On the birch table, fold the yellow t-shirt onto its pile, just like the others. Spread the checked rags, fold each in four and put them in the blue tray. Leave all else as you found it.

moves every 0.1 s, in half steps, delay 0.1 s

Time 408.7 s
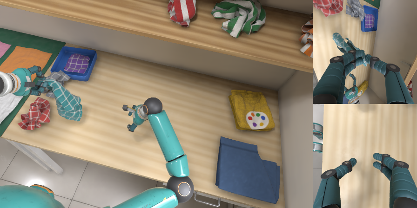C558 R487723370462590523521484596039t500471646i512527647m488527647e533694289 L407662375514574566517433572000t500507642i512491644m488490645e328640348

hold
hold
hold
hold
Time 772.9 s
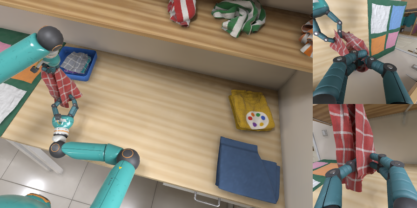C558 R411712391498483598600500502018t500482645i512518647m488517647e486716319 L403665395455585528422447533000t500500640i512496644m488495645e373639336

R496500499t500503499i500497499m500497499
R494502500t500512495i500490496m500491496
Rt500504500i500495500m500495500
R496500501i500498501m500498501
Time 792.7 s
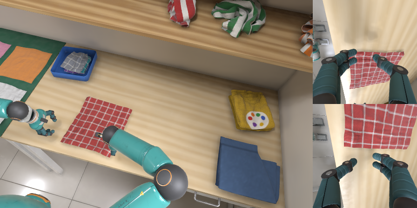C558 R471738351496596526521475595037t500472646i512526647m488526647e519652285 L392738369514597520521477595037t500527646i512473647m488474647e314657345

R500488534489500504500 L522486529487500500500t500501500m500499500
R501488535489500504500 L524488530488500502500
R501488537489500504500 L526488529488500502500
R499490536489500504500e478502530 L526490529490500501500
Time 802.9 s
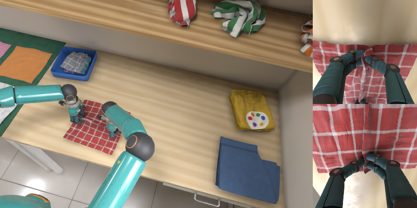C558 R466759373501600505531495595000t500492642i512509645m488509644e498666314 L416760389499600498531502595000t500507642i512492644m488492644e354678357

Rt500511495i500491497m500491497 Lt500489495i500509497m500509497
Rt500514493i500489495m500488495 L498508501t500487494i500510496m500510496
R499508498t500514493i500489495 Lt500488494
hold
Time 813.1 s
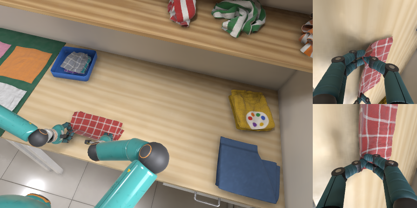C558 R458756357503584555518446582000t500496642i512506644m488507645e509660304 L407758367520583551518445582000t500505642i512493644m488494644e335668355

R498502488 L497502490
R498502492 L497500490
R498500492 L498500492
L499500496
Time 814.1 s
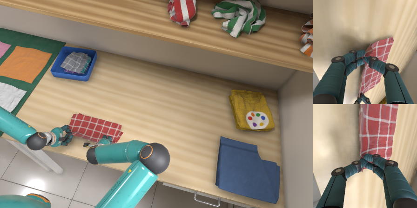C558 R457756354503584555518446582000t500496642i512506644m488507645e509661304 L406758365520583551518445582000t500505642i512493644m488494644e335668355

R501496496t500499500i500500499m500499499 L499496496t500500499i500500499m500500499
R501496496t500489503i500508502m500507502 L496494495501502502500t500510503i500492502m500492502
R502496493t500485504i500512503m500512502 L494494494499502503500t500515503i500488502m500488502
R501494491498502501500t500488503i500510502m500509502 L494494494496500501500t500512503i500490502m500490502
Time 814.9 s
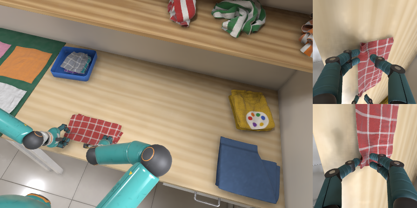C558 R458753351503587550519450585024t500479645i512520647m488519647e511657300 L404755362519587546519451585024t500521645i512480647m488480646e332665354

R510482497488500502500i500503500 L492480502488500502500e484474488
R509478503490500501500t500498500i500503500m500503500 L492474509488500502500t500503500i500497500m500497500
R509472508490500501500 L492470513489500504500
R509470510488500502500t500498500i500502500m500502500e507490483 L492468515489500504500t500502500i500498500m500498500
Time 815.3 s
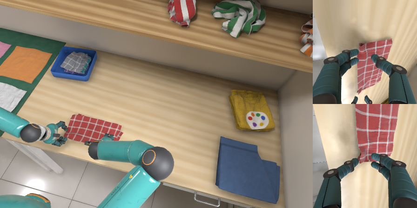C558 R460749351501590543519458589030t500476645i512523647m488523647e511652297 L402750363517591538520459589031t500524645i512477647m488477646e328659351

R508468512489500504500 L497468516488500502500
R511472513489500504500t500498500i500502500m500502500 L501470516486498502500t500502500i500498500m500498500
R511472515488500502500i500501500 L504474518487498504500
R513474515486500502500t500498500i500501500 L504476518489498504500m500498500
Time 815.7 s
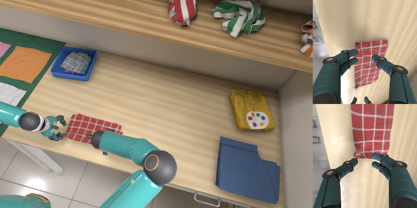C558 R462743353499593536520465592033t500474645i512525647m488525647e513651294 L402744366515594530520467592034t500526645i512475647m488475647e326656349

R515476514487500504500i500501500m500501500 L506478517488496502500i500499500
R516478516487500506500m500501500 L508480518486494502500t500501500i500499500m500499500
R516480516487500506500i500501500 L510482518486492502500
R516482518487500504500t500499500i500501500m500501500 L510484518488492502500t500501500i500499500m500499500e517494501
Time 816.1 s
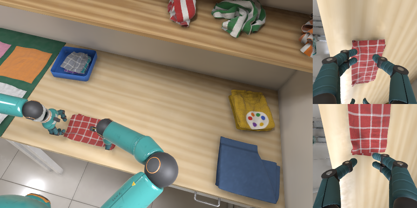C558 R465738356495597525521477595036t500473646i512526647m488526647e514650292 L403739370512597520517478596036t500527645i512474647m488474647e327655349

R516484518489500504500i500501500m500501500 L511484520488492502500
R516484518489500504500t500499500i500501500m500501500 L512484519490492501500t500501500i500499500m500499500
R516486518489500504500 L512488517490492501500
R514488517491500505500 L512492517490492501500
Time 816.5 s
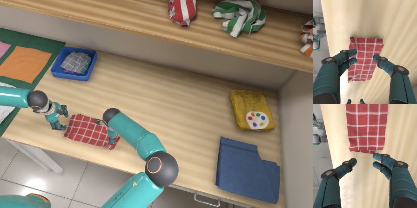C558 R469734359492598516522486597038t500472646i512527647m488527647e514652293 L406736373510599512511487598038t500528645i512473647m488473647e331655350

R513490515491498505500 L511492515490492501500
R513490515491498505500t500499500i500501500m500501500e494502508 L513492513492494501500i500499500
R511492513492500502500 L511494513494494500500
R509494510494500502500 L508496512494494500500
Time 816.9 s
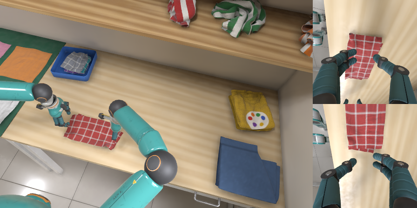C558 R472732362488599510522493597039t500471646i512527647m488527647e513653295 L408734376509599506506493600039t500528645i512472647m488473647e334656351

R504496507
L503500501
hold
hold
R498506507499500498500t500501500i500499500m500499500 L501504496501500502500i500501500
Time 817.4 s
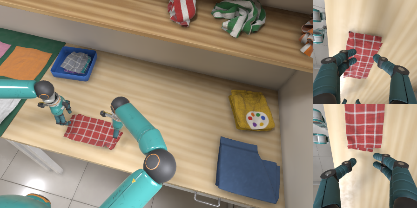C558 R472731363488599508521494598040t500471646i512528647m488528647e513653296 L409734377509599505505495600039t500528645i512472647m488473647e335657351

R494510514499500496500t500505499i500496499m500496499 L501510491499500503500t500495499i500505499m500504499
R491514518497500497500t500503500i500496500m500496500 L503514489497500503500t500497500i500504500m500503500
R490516520497502497500t500506499i500495499m500495499 L503516489497500505500t500496500i500505500m500505500
R490518522498500494500t500514496i500489497m500489497 L502518487497500505500t500497500i500505500m500504500
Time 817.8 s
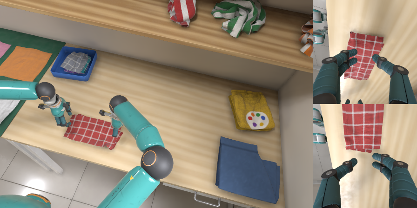C558 R471733365490599507521495598034t500474645i512525646m488525646e510654299 L409736375508600504505496600033t500525645i512475646m488475646e336657352

R489520525498500494500t500504500i500495500m500495500 L503520484497500505500t500496500i500505500m500505500
R490522526498500494500t500502501m500497501 L503520484t500496500i500505500m500504500e513502502
R490522526498500492500t500500503i500499502m500499502 L503522484497500503500t500493500i500505500m500508500e513502502
R489522525498500492500t500503501i500497501m500496501 L503522484497500505500t500496500i500505500m500504500
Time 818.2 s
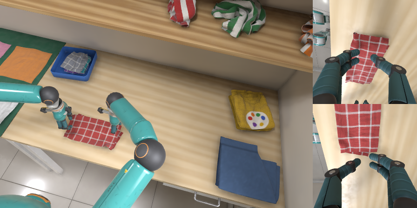C558 R469738372494600505522496598021t500481645i512519646m488518646e503657307 L410740372504600502505498600023t500521645i512481647m488481646e339658352

R489526525498500494500t500504500i500495500m500495500 L501524485497498505500t500496500i500505500m500505500
R489526525499500496500t500506500i500495500m500494500 L501524485t500496501i500505500m500505500
R490526522499500496500t500505500i500495500m500494500 L504524486499500503500i500505500
R491526518499500496500t500505500i500495500m500494500 L503524489t500496500i500505500m500505500
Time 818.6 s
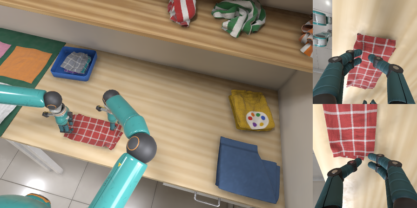C558 R466743377498600503521497598010t500486646i512514647m488513647e497661313 L410746369501600500504500600011t500515645i512487647m488487647e342660353

R492524515t500505500i500495500m500494500 L503524491499500503500t500495500i500505500m500505500
R494524513499502498500t500505500i500495500m500494500 L501524491t500495500i500505500m500505500
R495524510t500505500i500495500 L502522493t500495500i500505500m500505500
R496524508t500503499i500497499m500497499 L503520495t500495500m500504500e509504501
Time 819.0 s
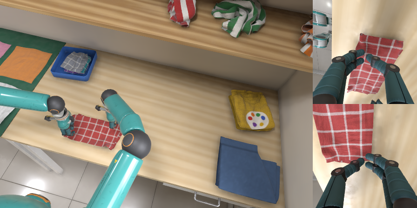C558 R465749380501600502522498597000t500492646i512508647m488506647e494665316 L411751367499600500504500600000t500510646i512493647m488492647e344663354

R496522506t500512494i500490495m500490495 L501520496t500492496i500507497m500506497
R497520503t500521488i500483492m500482491e491504505 L501518496t500482490i500514493m500514493
R497520503t500523486i500482491m500481490 L501518496t500475484i500521488m500521489
R499518504t500515492i500489495m500487494 L501516497t500481489i500516492m500516493
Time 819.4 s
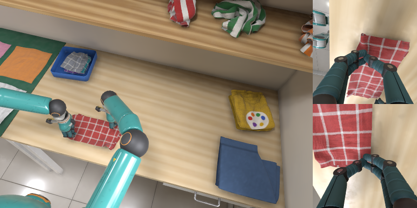C558 R465753381501600502522498597000t500498643i512503645m488502645e492667318 L411755366499600500504500600000t500503643i512498645m488498645e345664355

R499516503t500508496i500494498m500493497 L500512500t500488494i500510495m500509496
R500512500t500501499i500499500m500498499 L500510500t500495497i500504498m500504498
R500510500t500498500i500502500m500501500 L499508498t500501500i500499500m500499500
Ri500501500 L501506497t500502500i500499500m500498500
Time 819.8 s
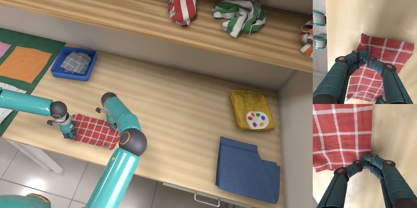C558 R464756382501600502522497597000t500496644i512503646m488503646e492669319 L411758365499600500504500600000t500503644i512498645m488498645e345666355

Lm500499500
L501500502t500496498i500504499m500503499
Lt500485492i500512494m500512494
Lt500476484i500520489m500519489
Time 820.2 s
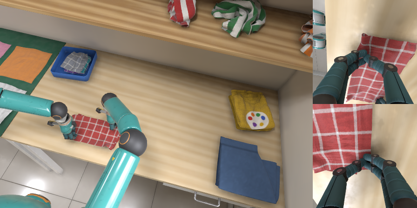C558 R464757382501600503522497597000t500495644i512504646m488504646e492669319 L411758365499600500504500600000t500505644i512497646m488497645e346666355

L500502500t500476484i500520488m500519489
L500506500
L499508498t500479486m500518490
L500508500t500479486
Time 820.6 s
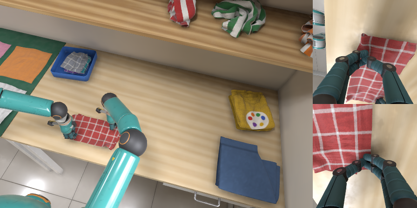C558 R464757382501600503522497597000t500495644i512504646m488504646e492669319 L411759365499600500504500600000t500500642i512500644m488499644e346667355

L500508500
L500508500
Ri500499500 L500508500
L500508500i500518490
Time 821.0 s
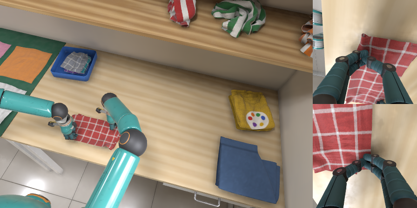C558 R464757382501600503522497597000t500495644i512504646m488504646e492669319 L411760365499600500504500600000t500500642i512500644m488500644e346667355

L498508501
Rm500499500 L498508501498500501500
hold
hold
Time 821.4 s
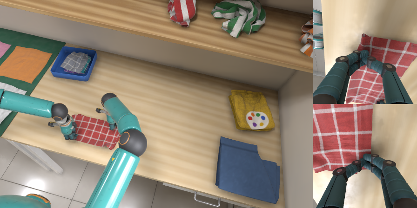C558 R464757382501600503522497597000t500495644i512504646m488503646e492669319 L411760365499600499504501600000t500500642i512501644m488500644e346668355

hold
R500502500
hold
R501504502t500501500
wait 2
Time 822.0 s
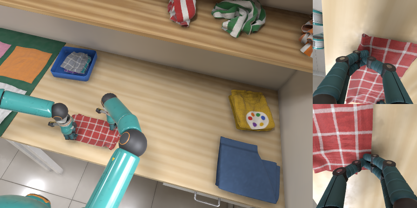C558 R464757382501600503522497597000t500495644i512504646m488503646e492670319 L411760365499600499504501600000t500500642i512501644m488501644e346668355

R498502501 L498506501
R498504501
R500504500
Rt500506498i500496499m500495498
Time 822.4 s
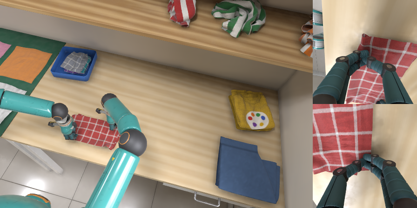C558 R464758382501600503522497597000t500496644i512504646m488503646e492670319 L411760365499600499504501600000t500500642i512501644m488501644e346668355

R500504500t500516491i500488494m500487493
R503504497500502500500t500525484i500480489m500479488
R504502492500504500500t500525483i500480488m500478487
R505502490500506500500i500482489m500480488
R505502490500506500500t500522485
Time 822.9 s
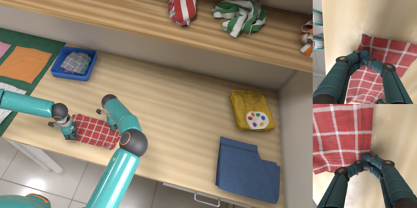C558 R465758380501600503525497597000t500500642i512501644m488500645e493669318 L411760365499600499504501600000t500500642i512501644m488501644e346668355

R505500490500506500500m500481489
R505502490500506500500t500521485
R503502491500506500500
R503502491500506500500
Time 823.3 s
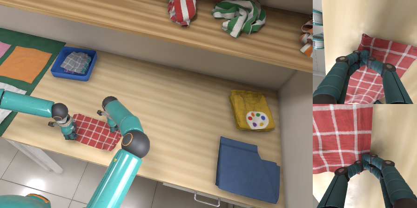C558 R466758378501600503529497596000t500501642i512501644m488500645e495668317 L411760365499600499504501600000t500500642i512501644m488501644e346668355

R503502491498504501500
R505502488498506501500
R505502488500506500500
R505502490500506500500i500483490
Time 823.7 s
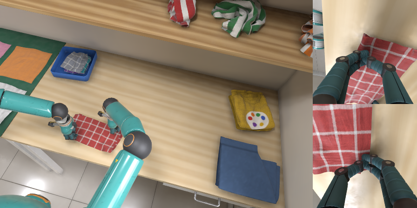C558 R466758376501600503533497594000t500501642i512501644m488500645e496667316 L411760365499600499504501600000t500500642i512501644m488501644e346668355

hold
hold
L499508503
hold
hold
L498506501
hold
R500502500
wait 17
R500498500 L499500503
R500494500t500519487i500485491m500483490 L499492503t500482489i500515492m500515492
